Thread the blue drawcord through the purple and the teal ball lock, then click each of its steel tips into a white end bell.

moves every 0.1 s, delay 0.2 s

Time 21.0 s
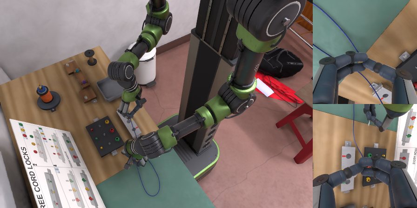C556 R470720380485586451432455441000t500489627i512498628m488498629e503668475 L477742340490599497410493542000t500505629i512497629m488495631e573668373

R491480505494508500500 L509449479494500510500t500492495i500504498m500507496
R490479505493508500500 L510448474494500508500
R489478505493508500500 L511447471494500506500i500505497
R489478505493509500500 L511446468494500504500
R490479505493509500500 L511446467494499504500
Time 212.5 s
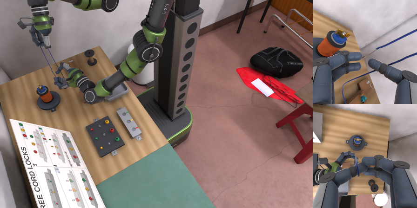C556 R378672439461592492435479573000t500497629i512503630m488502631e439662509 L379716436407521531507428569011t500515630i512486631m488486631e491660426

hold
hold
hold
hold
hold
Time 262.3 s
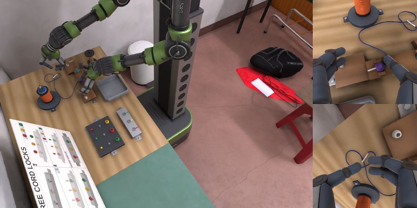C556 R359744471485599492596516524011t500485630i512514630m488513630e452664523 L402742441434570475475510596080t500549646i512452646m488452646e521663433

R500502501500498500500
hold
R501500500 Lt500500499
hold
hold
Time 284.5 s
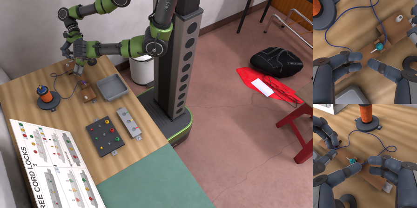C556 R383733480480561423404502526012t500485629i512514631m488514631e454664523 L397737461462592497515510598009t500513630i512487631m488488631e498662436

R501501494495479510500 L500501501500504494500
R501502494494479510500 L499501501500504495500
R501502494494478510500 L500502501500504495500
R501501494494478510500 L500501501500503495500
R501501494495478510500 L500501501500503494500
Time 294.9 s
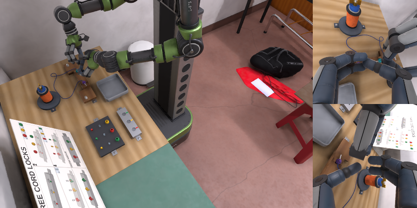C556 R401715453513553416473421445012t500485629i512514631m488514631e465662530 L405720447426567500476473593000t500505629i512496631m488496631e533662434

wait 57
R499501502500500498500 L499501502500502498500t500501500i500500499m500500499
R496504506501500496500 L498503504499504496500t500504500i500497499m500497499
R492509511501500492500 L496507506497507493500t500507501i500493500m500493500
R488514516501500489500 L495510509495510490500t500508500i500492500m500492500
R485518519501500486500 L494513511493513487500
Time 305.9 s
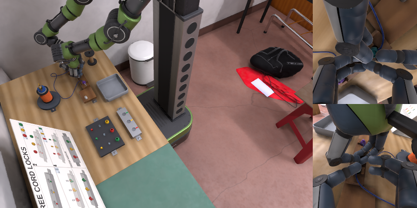C556 R388740468548542423428469438012t500485629i512514631m488514631e413655514 L394748465500600500528500596000t500504627i512495630m488497629e464647440

Lt500499500i500502499
L502499499
hold
hold
hold
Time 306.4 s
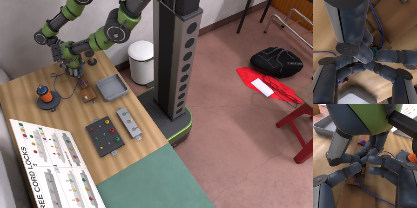C556 R388740468548542423428469438012t500485629i512514631m488514631e413655514 L394747465500600500529500596000t500504628i512496630m488496630e464648439

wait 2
R502500499 L502498500
R502501499 L502497500
R502502499 L501497499
R502502499
R502503499
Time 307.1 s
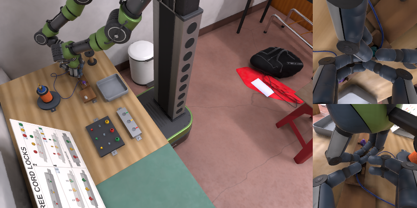C556 R388741468548542423428469438012t500485629i512514631m488514631e412654514 L395747465500600500528500596000t500504628i512495630m488496630e464648439

R502504499
R502504499
R502503499
Rt500497502
R503501499t500497503
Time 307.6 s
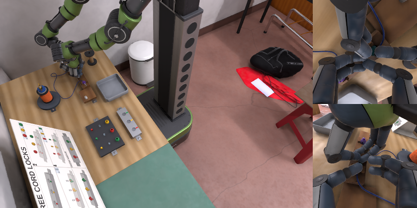C556 R388742468548542423428469438010t500487628i512514631m488514631e410653514 L394747465500600500529500596000t500505628i512495630m488496630e464648439

Rt500496503
hold
hold
Rt500495504
hold
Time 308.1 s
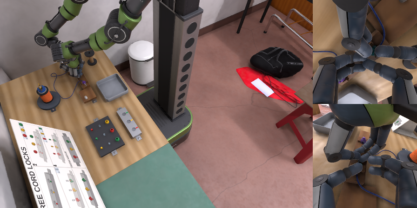C556 R388742468548542423428469438010t500487628i512514631m488514631e409653514 L394747465500600500529500596000t500505628i512495630m488496630e464648439

R503498498t500494504 Lt500501500i500499499m500499500
R504497498t500494504 Lt500506501i500495500m500495501
R505495498t500494504 Lt500508502i500493500m500492501
R505495499 Lt500507501i500494500
L502499500
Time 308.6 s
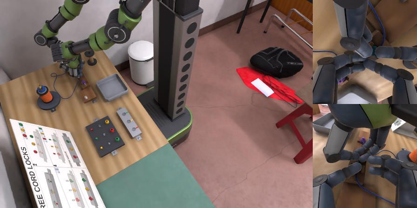C556 R388741468548543423428469438013t500484630i512514631m488514631e411654514 L394747465500600500528500596000t500509629i512492630m488492630e464648439

R502497499t500500499 L502500500
Rt500503498 L502501501
Rt500504497 L501502501
hold
Lt500501501
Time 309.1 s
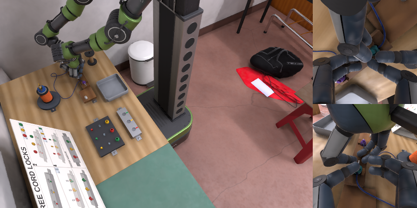C556 R388741467548542423428469438013t500484630i512514631m488514631e413655514 L394747465500600500529500596007t500512629i512488630m488488631e464648439

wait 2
Lt500497501i500505500m500505500
Lt500496501
Lm500505500
L501501499t500496501i500505500m500505500
Lt500500501i500501500m500501499
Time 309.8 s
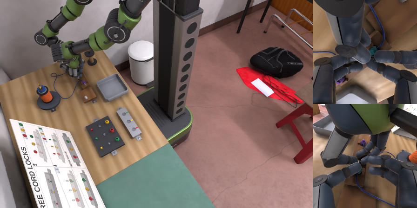C556 R388741468548542423428469438012t500485630i512514631m488514631e413655514 L394747465500600500529500596000t500509629i512492630m488492631e464647440

Lt500497498i500503498m500503498
Lt500494496i500505497m500505497
Lt500493496i500506497m500506497
hold
Lt500498499i500503498m500502499
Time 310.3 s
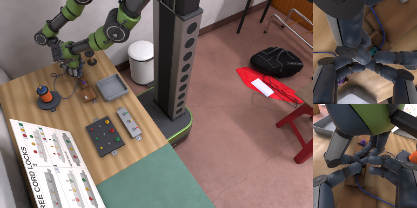C556 R388741467548542423428469438012t500485630i512514631m488514631e413655514 L394748465500600500529500596000t500505627i512495629m488496629e463647440

Lt500500501i500501499m500500501
hold
L502498500m500501500
L501497499
L501496499
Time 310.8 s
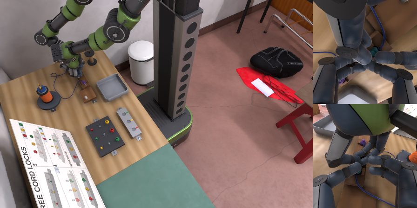C556 R388741467548542423428469438012t500485630i512514631m488514631e413655514 L394748465500600500528500596000t500505627i512495630m488496630e463647439

hold
Lt500498499i500503499m500502499
hold
Lt500497498m500503498
Lt500498500m500502499
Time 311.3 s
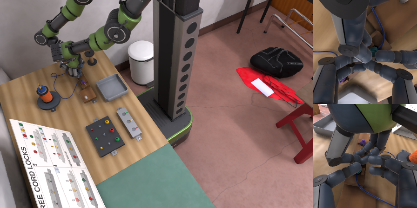C556 R388741467548542423428469438012t500485629i512514631m488514631e413655514 L394747465500600500528500596000t500505628i512495630m488496630e464648439

Lt500499500i500502499
hold
Lt500498499
hold
R501500500
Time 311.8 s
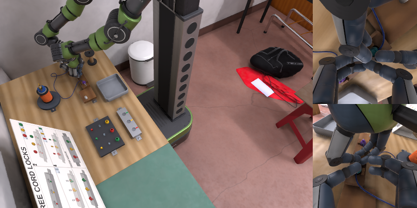C556 R388741467548542423428469438012t500485629i512514631m488514631e413655514 L394747465500600500528500596000t500505628i512496631m488496630e464648439

R501501500
R501502500
R502504499
R502504499
R503505499
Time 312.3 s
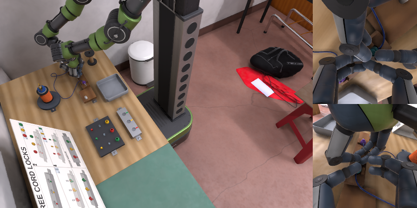C556 R388741468548542423428469438011t500485629i512514631m488514631e411654514 L394747465500600500529500596000t500504628i512496631m488496630e464647439

L502499499
R502504500t500498502 L503499498
Rt500497503 L504499495i500503498
Rt500496504 L504499494
R502503499t500494504 L504499494
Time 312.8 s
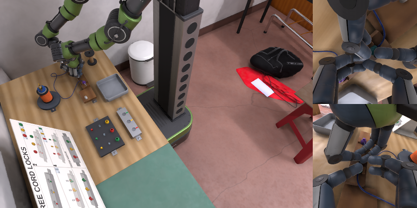C556 R389742468548542423428469438009t500488627i512514631m488514631e409653513 L395747465500600500528500596000t500505628i512495631m488496630e464648439

L504499495
Rt500492505
Rt500491505
Rt500490506
Rt500490506
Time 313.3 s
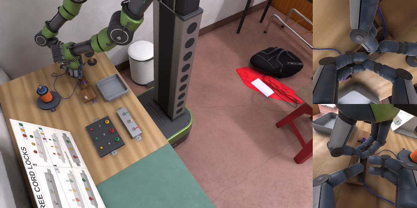C556 R388742468548542423428469438008t500489627i512514631m488514631e408652513 L396747463500600500528500596000t500505628i512495631m488496630e466649438

Rt500489506
hold
Rt500488507 L502499498
Rt500488507 L503499497
Rt500488507 L505497493
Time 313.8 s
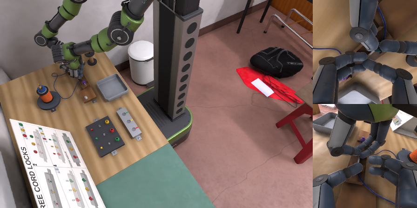C556 R388742468548542423428469438010t500487628i512514631m488514631e408652513 L396747463500600500529500596000t500505628i512495631m488496630e467649438

Rt500488507 L507494490500499501500
Rt500488507 L509489488501498502500
Rt500487507 L509483487501497504500
L509479486502497505500
L509476486502496506500
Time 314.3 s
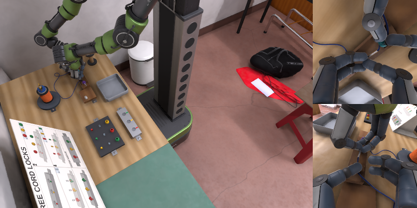C556 R387742468548542423428469438011t500486629i512514631m488514631e408652513 L398743459498600501527500596000t500504628i512496631m488496630e474654436

L509476486502496506500
Rt500487506 L508475486502495506500
L508476486502495505500
L508476486502495505500
Rt500487506 L507479488502496505500
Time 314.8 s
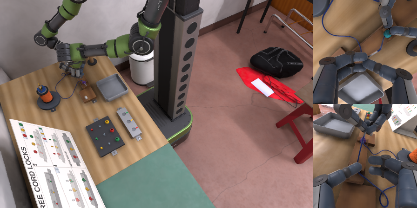C556 R387742468548542423428469438011t500485629i512514631m488514631e408652513 L401733453489599503521499598000t500504628i512496631m488496630e488659434

L506484491
L504490494501498503500
hold
hold
L501499499500500500500
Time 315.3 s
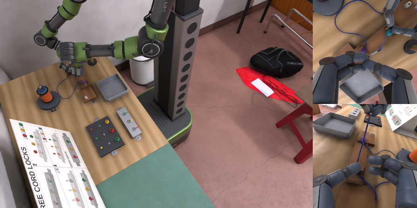C556 R387742468548542423428469438012t500485629i512514631m488514631e408652513 L403727450484599505517498599000t500504628i512496631m488496630e495661433

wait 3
Rt500488507
hold
hold
L502495497501499501500
R507504498 L504489493501498503500
L507480488502496505500
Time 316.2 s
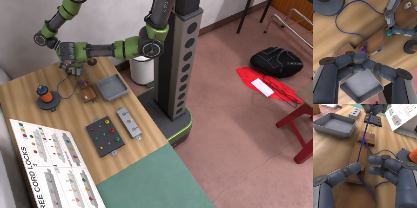C556 R387742468548542423428469438012t500485630i512514631m488514631e408652513 L403727450484599505517498599000t500504628i512496631m488496630e495661433

Rt500488506 L509473485502495507500
L510469482503494508500
L511468482503494508500
R507503498 L511470483503494508500
R506502498 L510475486503493509500
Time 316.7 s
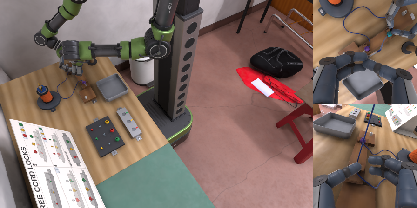C556 R387742468548542423428469438012t500485630i512514631m488514631e408652513 L405718445475597506511496599000t500504628i512496631m488496630e504663432

R506498498 L506486493504491512500
R506493499 L503498499505489515500
R506487500498500502500 L502507505506487517500
R503481502497500506500t500497501 L501512508507486518500
R503477501495500511500t500508496 L500514510507486519500
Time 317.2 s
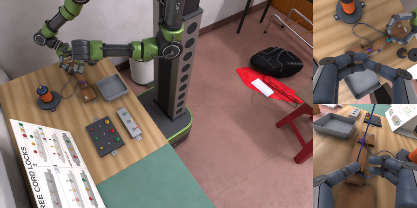C556 R388740468548543423428469438022t500475635i512514631m488514631e414655514 L407711441457590508498490600000t500504628i512496631m488496630e517664434

R505476499493500516500t500510495 L499515510507485519500
R507475497492500519500t500508495 L498516510506485519500
R508475496492500521500t500504497 L498516509506486518500
R509474495492500522500 L499513508505488515500
R510473493492500522500 L500510505504491512500
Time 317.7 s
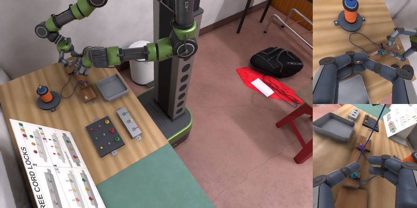C556 R389732467540545420436451441013t500483630i512514631m488514631e435662519 L406716445436576505483480596000t500504628i512496631m488496630e530663435

R514474488493500522500t500501500 L500506503
R517475482494501523500
R522476475497501523500
R524477471499501522500
R523480473501500518500 L501500500
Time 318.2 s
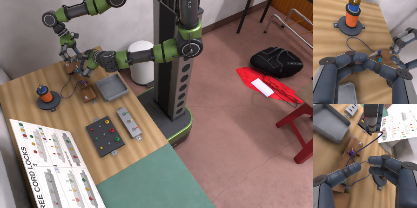C556 R394721462525548416456428446012t500485629i512514631m488514631e456664524 L405720447426567501476473593000t500504628i512496631m488496630e533662434

R518484478501500514500
R511490487501500509500
R506495494
R502498498
hold
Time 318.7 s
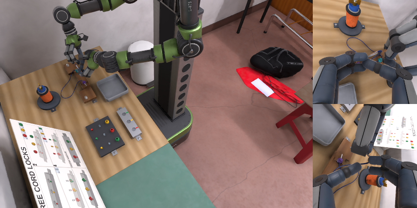C556 R401714453513553416473421445012t500485629i512514631m488514631e465662530 L405720447426567501477473593000t500504628i512496631m488496630e533662434

hold
hold
R501501498499500500500
R501502496498501500500
R501503492497502500500
R501503490496503500500
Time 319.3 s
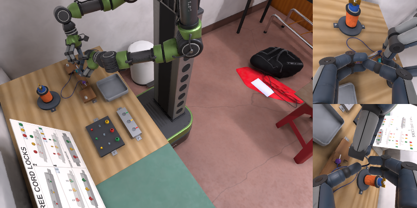C556 R401715452513553416473420446012t500485629i512514631m488514631e465662530 L405720447426567501477473593000t500504628i512496631m488496630e533662434

R501503488496503500500
R500503489
R499502491
R499502494
hold
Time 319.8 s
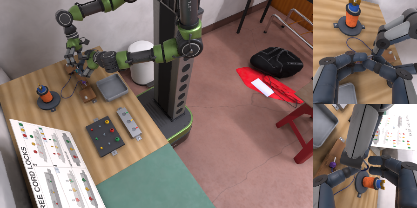C556 R401716447510549413472418450012t500485629i512514631m488514631e464663530 L405720447426567501477473593000t500504628i512496631m488496630e533662434

hold
hold
R501499500
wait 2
Rt500505500i500495500m500495500
hold
R501499500t500505500i500495500m500495500
Rt500505500i500495500m500495500
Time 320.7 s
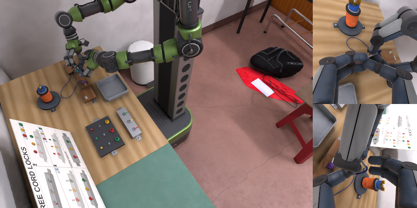C556 R401716447510549413471418450008t500487630i512512631m488512631e464663530 L405720447426567501477473593000t500504628i512496631m488496630e533662434

Rt500505500i500495500m500495500
Rt500505500i500495500m500495500
Rt500499500i500499500m500494500
Ri500500499m500494499
Rt500504497i500496497m500498498
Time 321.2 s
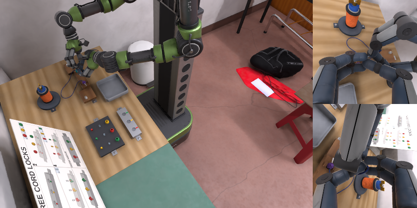C556 R401716447510549413472418450000t500493630i512507632m488505631e464663530 L405720447426567501477473593000t500504628i512496631m488496630e533662434

Rt500509496i500494497m500497497
Rt500511494i500492496m500497496
hold
hold
Rm500496498
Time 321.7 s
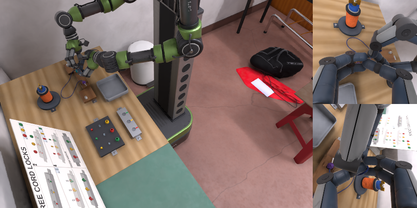C556 R401716447510549413472418450000t500495629i512506631m488502629e464663530 L405720447426567501477473593000t500504628i512496631m488496630e533662434

Rt500505497i500495497m500498499
Rt500503498i500496498m500499500
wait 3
Rt500504498
hold
hold
Rt500506496i500494497m500497498
hold
Rt500507496
hold
hold
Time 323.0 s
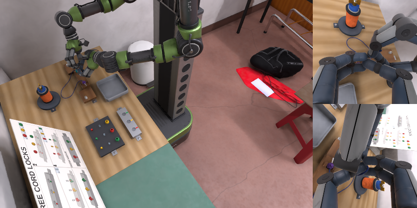C556 R401716447510549413472418451000t500495629i512506631m488502630e464663530 L405720447426567501477473593000t500504628i512496631m488496630e533662434

Rm500497498 Lt500499500i500501499m500501500
Lt500503500i500497499m500497500
Lt500508501i500493500m500492500
Lt500509501i500492500m500491500
Li500493501
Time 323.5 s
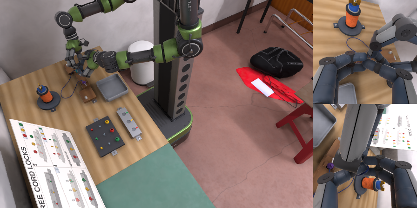C556 R401716446510549413472418451000t500495629i512506631m488502629e464663530 L405720447426567501477473593000t500505628i512495630m488495630e533662434

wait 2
Lt500501501
hold
Lt500501501
hold
L502499500
L504500499t500502500
L508500496
